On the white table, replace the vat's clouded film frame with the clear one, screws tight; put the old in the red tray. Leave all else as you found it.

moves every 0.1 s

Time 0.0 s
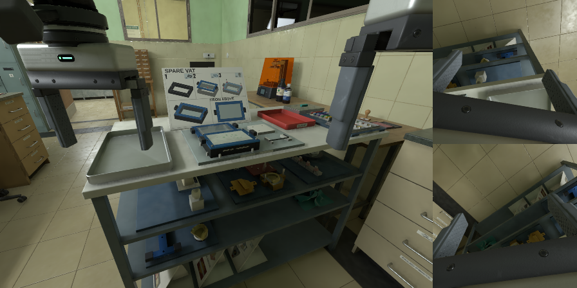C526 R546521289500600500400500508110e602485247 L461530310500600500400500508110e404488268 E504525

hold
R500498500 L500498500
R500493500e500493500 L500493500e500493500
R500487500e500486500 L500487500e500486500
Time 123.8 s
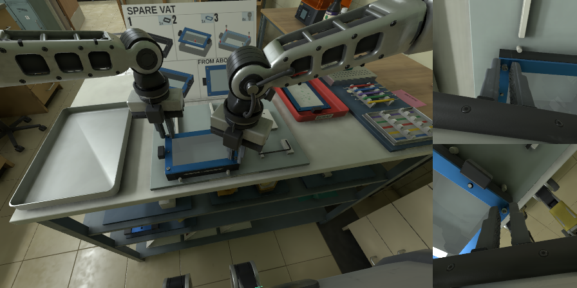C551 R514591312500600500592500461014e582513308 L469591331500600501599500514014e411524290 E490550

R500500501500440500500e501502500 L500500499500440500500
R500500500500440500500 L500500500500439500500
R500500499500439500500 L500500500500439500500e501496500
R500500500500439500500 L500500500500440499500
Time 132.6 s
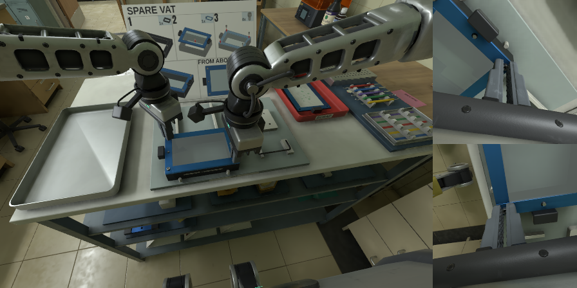C551 R514591312500600500488500599006e583516309 L469591331500600500438500579007e412521290 E490550

R500500500500560500500e499496500 L499500500500561500500e500502499
R500500500500561500500 L499500500500561501500
R500500500500561500500 L499500500501560501500
R500500499500560500500 L499500500501560500500e499503500
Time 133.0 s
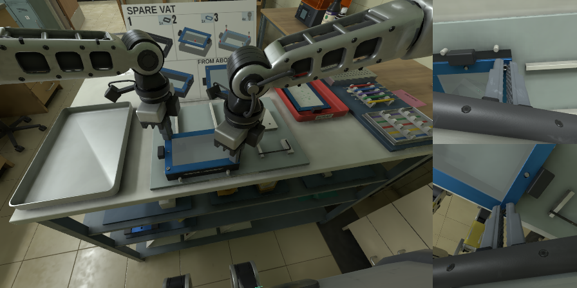C551 R514591312499600500570500571006e583515309 L469591331500600500523500597007e411522290 E490550

R500500499500560499500e498495500 L499500500500560500500
R500500499500560500500 L499500501500560500500
R500500499500561500500 L499500501500561500500
R500500499499561500500e498495500 L499500501501561500500e499502499
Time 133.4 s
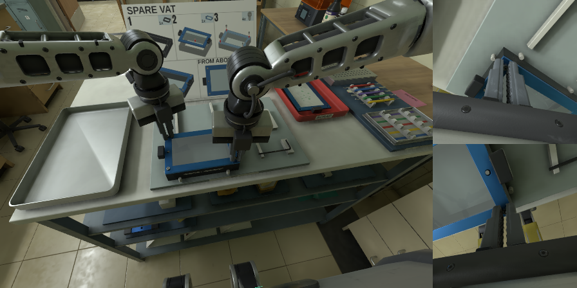C551 R514591312500600501599500490006e582514309 L469591331500600500591500542007e411524290 E490550

R500500499499560500500 L500500501501560500500
R500500499499560500500 L500500501501560500500
R500500499500561500500 L500500501501560500500e500501500
R500500499500557500500e499494499 L500500501500556500500
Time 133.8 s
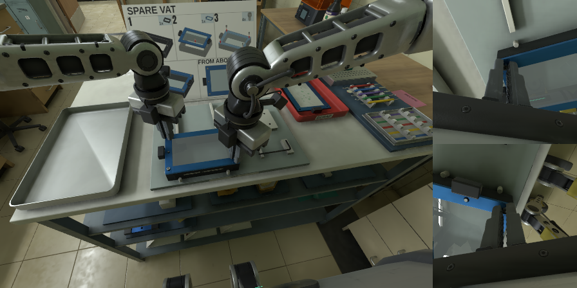C551 R514591312500600500563500422006e582512308 L469592331500600500594500466007e411525290 E490550

R500500499500535500500 L500500501500536500500
R500500499499513500500
hold
hold
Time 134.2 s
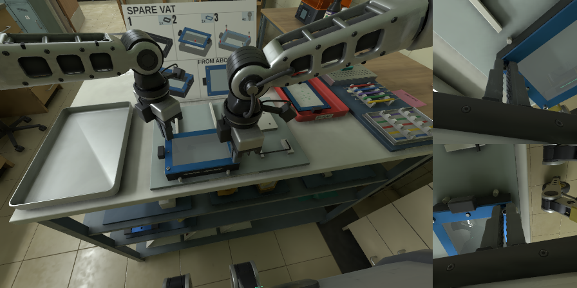C551 R514591312500600500524500403006e581511308 L469591331500600499571499430007e411525290 E490550

R500500500500474500510 L500500501501475500510
R500500500500449500508 L500500501501450500507
R500500500500440500500 L500500501500440500500e499496499
R500500500500440500500 L501500500500439500500
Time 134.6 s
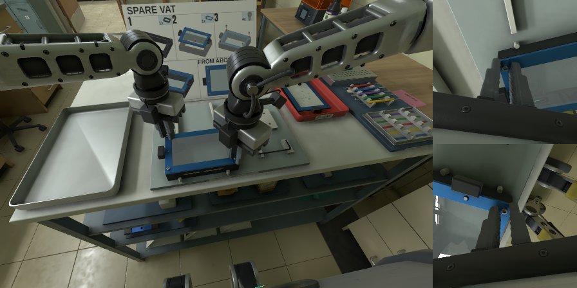C551 R514591312500600500574500433014e582513308 L469592331500600500598500480014e411525290 E490550

R500500500500440500500e500502500 L501499500500439500500
R500501500500439500500 L501500499500440500500e501496500
R500500500500439500500 L500500500500440500500
R500500500500440500500 L500500500500439500500
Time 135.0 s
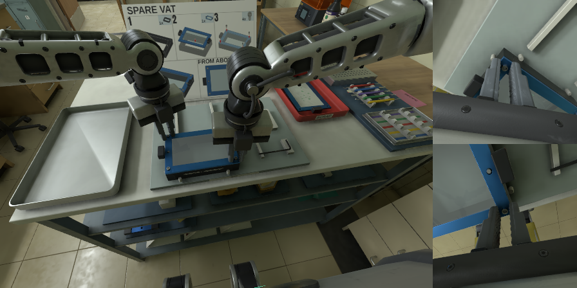C551 R514591312500600500599500516014e582514309 L469591331500600501576500564014e411523290 E490550

R500500500500440500500 L500500500500439500500e501496500
R500500500500440500500 L500500500500440500500
R500500500500439500500e500500500 L500500500500440500500
R500500500500439500500 L500500500500439500500
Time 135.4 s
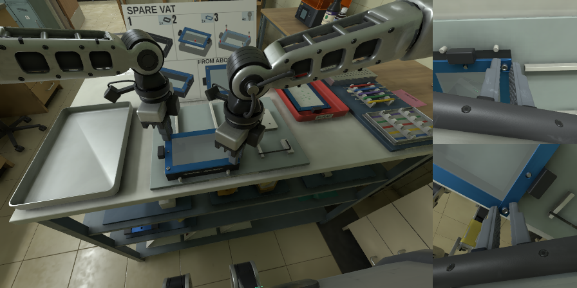C551 R514591312500600500549500587014e583515309 L469591331500600501497499600014e412522290 E490550

R500500500500440500500 L500500500500439500500e501496500
R500500500500440500500 L500500500500440500500
R500500500500439500500 L500500500500440500500e502493500
R500500500500439500500 L500500500500440500500
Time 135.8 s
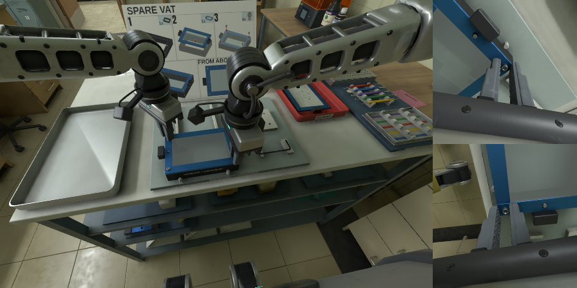C551 R514591312500600500462500593014e583517309 L469591331499600500420499560014e412520290 E490550

R500500500500440500500e500501500 L500500500500440500500
R500500500500440500500 L500500499500439499500
R500500500500439500500 L500500500500439499500e500494499
R500500500499439500500 L500500500500440500500
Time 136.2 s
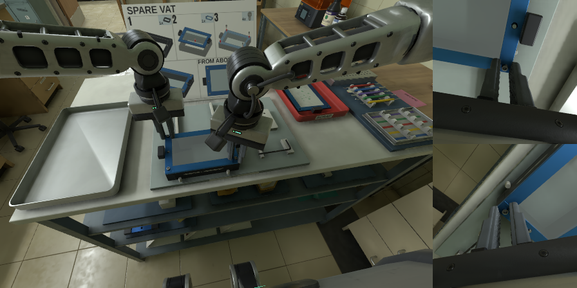C551 R514591312500600500404500528014e584518309 L469591331500600500403500474014e413518290 E490550

R500500500500440500500 L500500500500440500500
R500500500500440500500e499500500 L500500500500439500500e502494500
R500500500500440500500 L500500500500439500500
R500500501500448500486 L500499500500448500486
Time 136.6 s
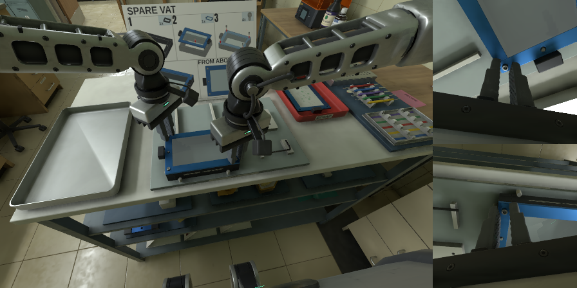C551 R514591312500600500418500443014e584519309 L469592331500600500460500408014e414516290 E490550

R500500500500489500500 L500500500500490500500e499499499
R500500500500534500500 L500500500500534500500
R500500500500556500500e498496500 L500500500500556500500e499504500
R500500500500560500500 L500500500500560500500
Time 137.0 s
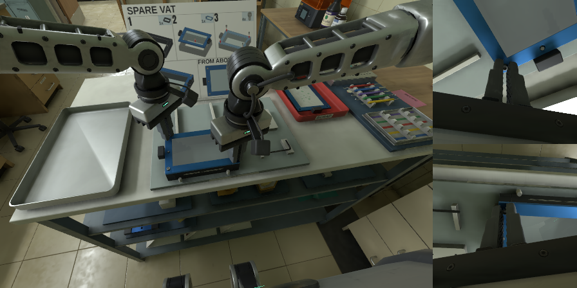C551 R514591312500600500406500466006e584518309 L469591331500600500437499422007e414517290 E490550

R500500500500561500500 L500500500500561500500e499503500
R500500500500561500500 L500500500500561500500
R500500500500560500500 L500500500500561500500
R500500500500560500500e498496500 L500500500500560500500e499505500
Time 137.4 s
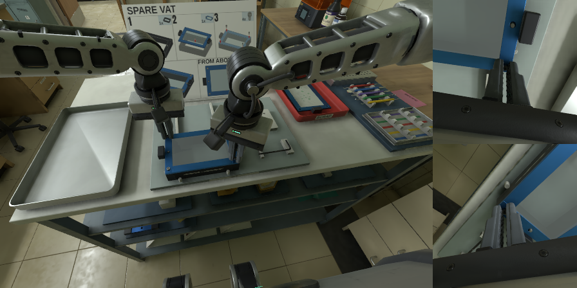C551 R514591312500600500415500552006e584518309 L469591331499600500400499501007e413519290 E490550

R500500500500561500500 L500500500500560500500
R500500500500561500500 L500500500500560500500
R501500500500560500500e499497500 L500500500500561500500e499502499
R501500500500560500500 L500500500500561500500
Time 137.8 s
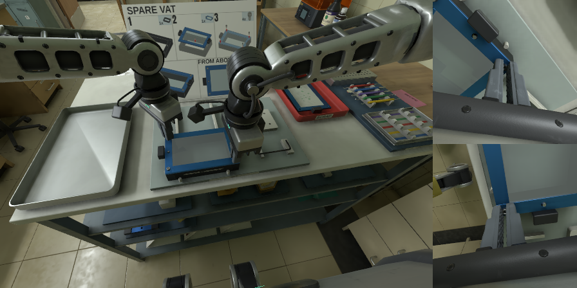C551 R513591312499600500488500599006e583517309 L469591331500600500438500579007e412521290 E490550

R501500500500560499500 L500500500500560500500
R501500500500561499500e498496500 L499500500500560500500e499503500
R501500499500561500500 L500500500500560500500
R501500499500560500500 L500500500501560501500
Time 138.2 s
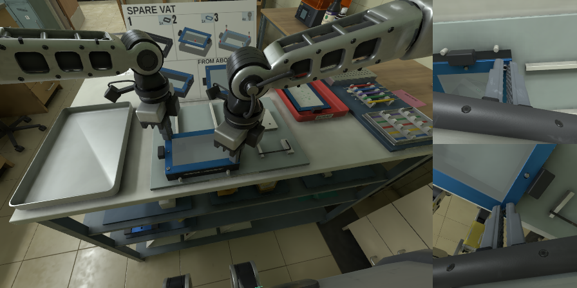C551 R514591312500600501570500571006e583515309 L469591331500600500523500597007e412522290 E490550

R500500499499560500500e498495500 L500500500501561500500e499502499
R500500499499561500500 L500500500500561500500
R500500499500561500500 L500500500500560500500
R500500499500560500500 L500500500500560500500e498503499
